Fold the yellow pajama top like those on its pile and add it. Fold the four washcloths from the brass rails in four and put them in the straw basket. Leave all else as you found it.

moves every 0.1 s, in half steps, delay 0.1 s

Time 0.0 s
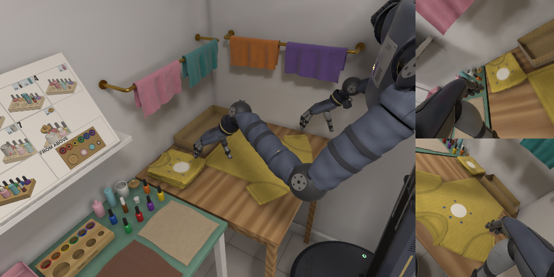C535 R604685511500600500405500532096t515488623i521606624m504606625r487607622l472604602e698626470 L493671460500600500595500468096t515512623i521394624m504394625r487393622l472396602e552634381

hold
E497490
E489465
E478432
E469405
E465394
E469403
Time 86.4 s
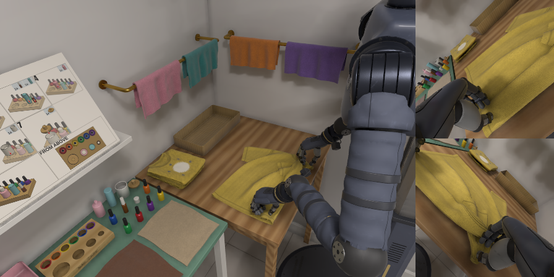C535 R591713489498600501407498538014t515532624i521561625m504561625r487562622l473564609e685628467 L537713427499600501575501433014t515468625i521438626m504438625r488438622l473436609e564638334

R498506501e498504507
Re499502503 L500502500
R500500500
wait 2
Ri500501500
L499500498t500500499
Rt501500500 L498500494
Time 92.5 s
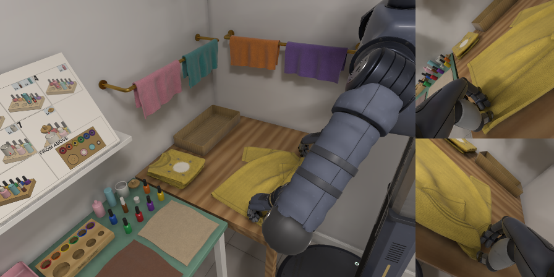C535 R595715501498600502419497559014t515532624i521562626m504561625r487562622l473564609e684629469 L533715423499600502574502433008t517466624i521443625m504441625r488447622l472445609e528624341

L497484499498502501500e477482508
L496468501500504500500e485480494
L497454505500506500500e484476491
L496456514500506500500
L495466523500506500500t499502500i500496501m500498500r500492500l500493500
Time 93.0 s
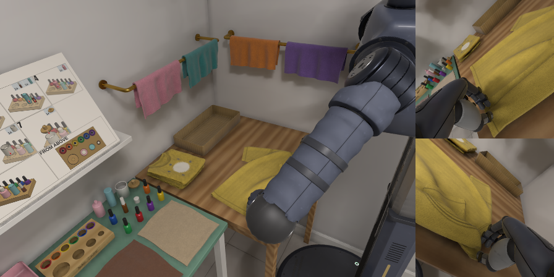C535 R595715501498600502419498559014t515532624i521562626m504561625r487562622l473564609e684629469 L532710423499600501573502432009t516466624i521443625m504441625r488447622l472445609e521619343

L494474534500506500500
L496478546500506500500l500493500
L498480558500506500500
L501482565500506500500r500499500e483508554
L502484573500506500500e481508563
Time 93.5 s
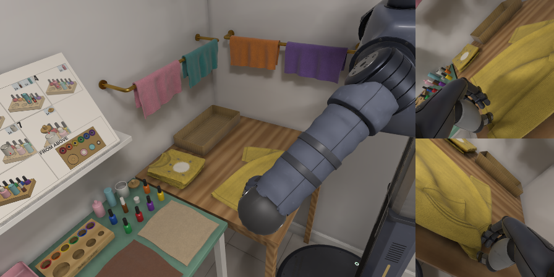C535 R595715501498600502419498559014t515532624i521562626m504561625r487562622l473564609e684629469 L531702433499600501569502427014t515468624i521439626m504439625r488439622l472436609e518618348

Rt500500501 L501488578500506500500
L500490580500506500500
L500490582500506500500
L502492582500506500500e493508574
L502494580500506500500e495504573
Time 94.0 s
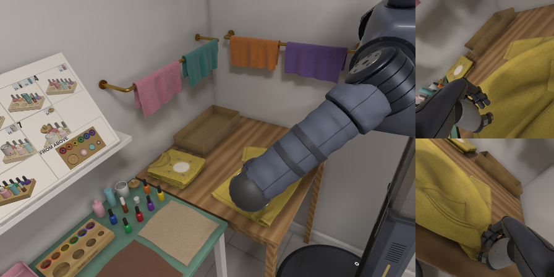C535 R595715501498600502419498559014t515532625i521562626m504561625r487562622l473564609e684629469 L531699453499600501564501424014t515468624i521439626m504439625r488438622l472436609e515621366

Rt500499500 L500496576500506500500e500502568
L501498571500506500500e504504562
L498500570500506500500e506504561
L499502572e509502563
L500504574502504499500e511502564
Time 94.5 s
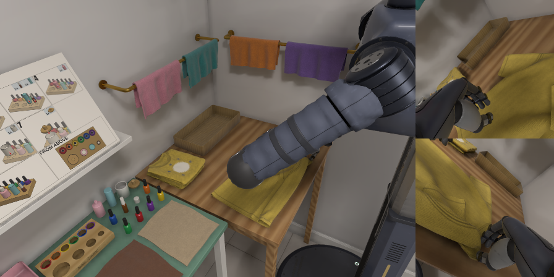C535 R595715501498600502419498559014t515532625i521562626m504561625r487562622l473564609e684629469 L531698473499600501560501420014t515468624i521439626m504439625r488438622l472436609e515622384

Rt500499500 L498506575503506501500e516500564
L498510575501506502500
L500510574500506500500
L501514571
L500514568500504500500
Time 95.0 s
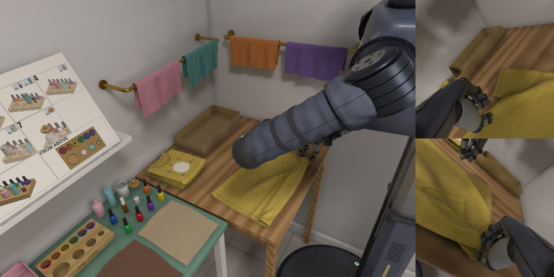C535 R595715501498600502419498559014t515532624i521562626m504561625r487562622l473564609e684629469 L531700493500600501556501417014t515468624i521439626m504439625r488438622l472436609e519622401

L502518563501506502500e528492562
L503518558503506501500e528488562
L503520554502504499500
L503524547500504500500
L505534539
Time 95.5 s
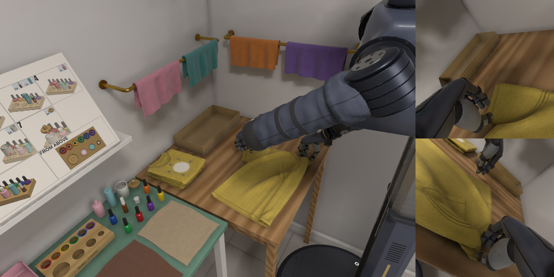C535 R595715501498600502419498559014t515532624i521562626m504561625r487562622l473564609e684629469 L531705510500600501553501415014t515468624i521439626m504439625r488438622l472436609e528621418

L505544528
L505538515
hold
hold
hold
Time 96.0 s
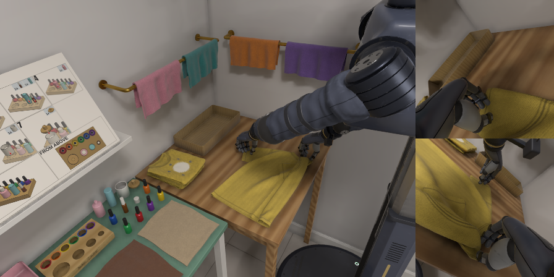C535 R595715501498600502419498559014t515532624i521562626m504561625r487562622l473564609e684629469 L533713516500600501551501414014t515468624i521439626m504439625r488438622l472436609e539623426

hold
hold
hold
R498502501 L497500499
L497500497 B500500497
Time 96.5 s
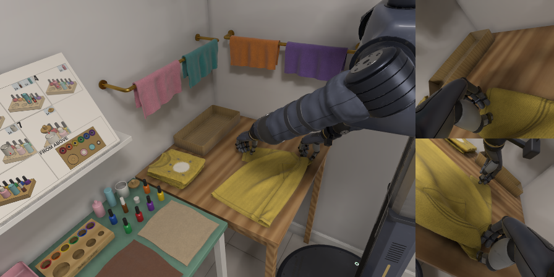C535 R595715501498600502419498559014t515532624i521562626m504561625r487562622l473564609e684629469 L533713516499600501552501414014t515468624i521439626m504439625r488438622l472436609e539623426

R496502499 L494500496 B500500494
R496502499500498500500 L494500496500498500500 B500500491
R495502498t499500500 L494500496 B500500489
R493502498500496500500 L491500493500496500500 B500500486
R490502497500496500500 L487500488 B500500483
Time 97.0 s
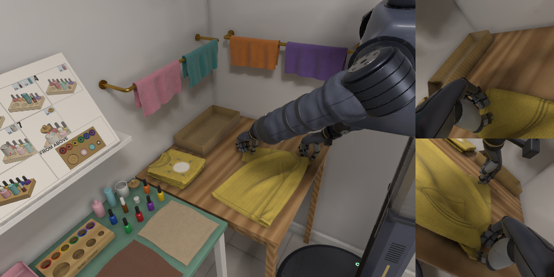C535 R596715501498600501420498560014t516533624i521562626m504561625r487562622l473564609e685630468 L533713517499600501550501414014t515468624i521439626m504439625r488438622l472436609e538624426

R488502496500494500500 L484500485500496500500 B500500481
R483502496500494500500 L480500482500494500500 B500500480
R481502495500492500500t499498500 L477500481500492500500 B500500479
R481502495500492500500 L474502479500492500500e476498484 B500500478
R480502494500492500500t498497500 L472500477500492500500e475498483 B500500477
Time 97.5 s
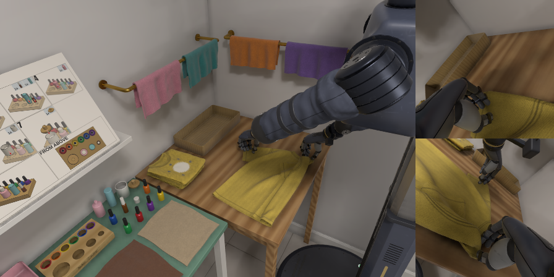C535 R597715502498600501421498561013t516534624i521562626m504561625r487562622l473564609e687631467 L535713519499600501549501413014t515468624i521439626m504439625r488438622l472436609e534624428

R477500493500492500500 L470500474500492500500e476500478 B500500476
R475502494500492500500 L472500474500492500500e478500477 B500500476
R474502493500490500500t499497501 L471500474500492500500 B500500477
R474500494500490500500 L468500474500490500500 B500500478
R476502493500492500500 L469500474500490500500 B500500479
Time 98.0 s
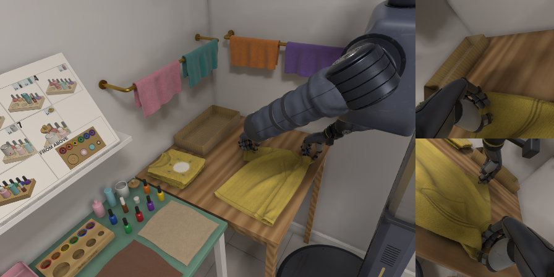C535 R598715502498600501422498562014t514532624i521562626m504561625r487562622l473564609e688634465 L536713519499600502548502412014t515468624i521439626m504439625r488438622l472436609e529624430

R475502493500492500500 L472502475500492500500 B500500480
R478502494500492500500 L472500477500492500500 B500500481
R480502494500492500500 L475500478500492500500 B500500483
R481502493500492500500t500499501 L477500479500494500500 B500500486
R482502495500492500500t501499501 L475500480500494500500 B500500489
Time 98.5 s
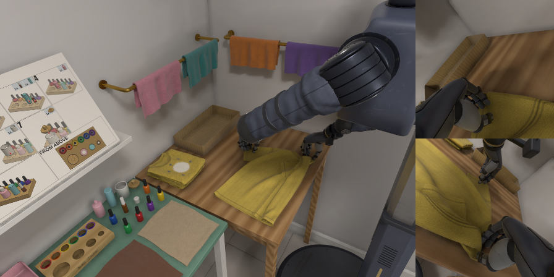C535 R598715502499600502422498562015t514532624i521562626m504561625r487562622l473564609e689637464 L536713519499600502549502413014t515468624i521439626m504439625r488438622l472436609e524625431

R483502497500494500500 L480500484500494500500 B500500491
R485502496498496501500 L484500487e487494495 B500500494
R488502496498496501500t502500500 L489500491500496500500 B500500497
R491502497t503501500 L487500492
R493502497501498502500 L492502491499498498500
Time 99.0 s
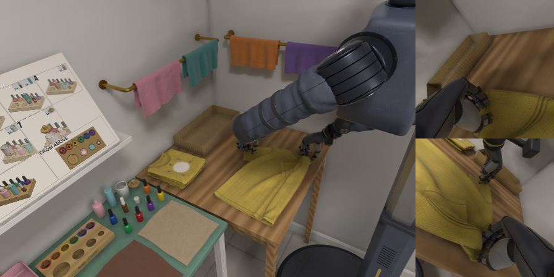C535 R596715501499600501420498560016t513531625i521562626m504561625r487562622l473564609e688638465 L534713518499600502550502413014t515468624i521439626m504439625r488438622l472436609e521624430

hold
R496502498t502501500 L499500498
hold
Rt502501499
L500500500
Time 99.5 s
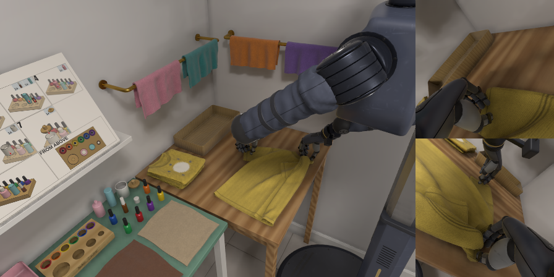C535 R595715501498600502419498559015t515531625i521562626m504561625r487562622l473564609e688639465 L533713516500600502551502414014t515468624i521439626m504439625r488438622l472436609e520624429

R500502500500500500500
R500502500t501501500
hold
R500500500
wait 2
L500502500
Rt500500501
L501504502
Rt499500500 L501506502
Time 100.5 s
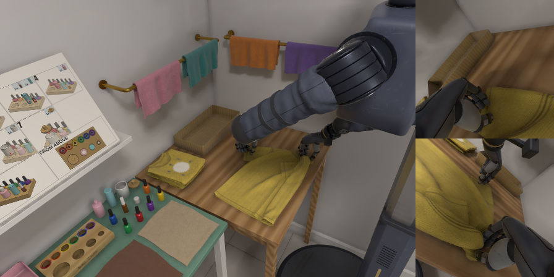C535 R595715501498600501419498559014t516533624i521562626m504561625r487562622l473564609e688639465 L533714516500600502551501414014t515468624i521439626m504439625r488438622l472436609e520624429

L501508502
L498506501
L498506501
R500502500t499499500 L498506501
L501506502501498502500
